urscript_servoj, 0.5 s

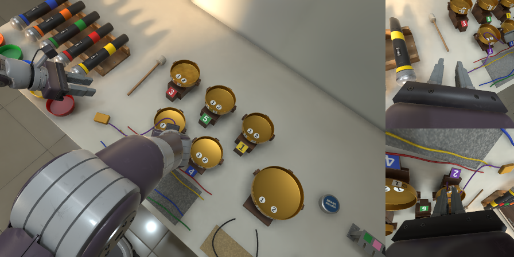R joints -12 62 10 78 68 21 -87, 573 -3 80, 25 40 -88, -61 77 17, 13. L joints 27 31 57 84 124 44 10, 502 264 109, 70 -30 -65, -39 -92 1, 30. Torso joints 786. Camera 401 -199 749, 34 22 -91, 71 -69 10
servoj([-0.2092, 1.0847, 0.1817, 1.3674, 1.1826, 0.3725, -1.5100]) # right
rq_move(221) # right
servoj([0.4634, 0.5421, 0.9863, 1.4624, 2.1608, 0.7742, 0.1702]) # left
rq_move(174) # left
set_torso([0.786])

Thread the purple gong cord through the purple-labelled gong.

servoj([-0.2204, 1.1170, 0.2619, 1.3055, 1.3479, 0.3280, -1.6214]) # right
